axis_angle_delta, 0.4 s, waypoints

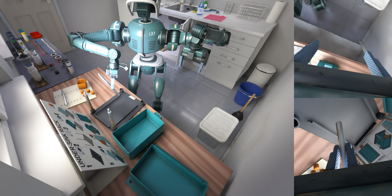R 458 -149 144, 45 -7 -89, 82 43 38, 16. L 359 330 283, -1 0 -100, 43 90 0, 110. Base. Camera 1102 201 742, -69 -12 -71, -18 98 0

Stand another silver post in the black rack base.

right position: -0.6 12.2 -0.3; rotation: -0.76 -0.12 0.64 25.4; gripper: 0.0
left rotation: -0.95 0.31 -0.07 0.1
base: 0.0 0.0 0.0
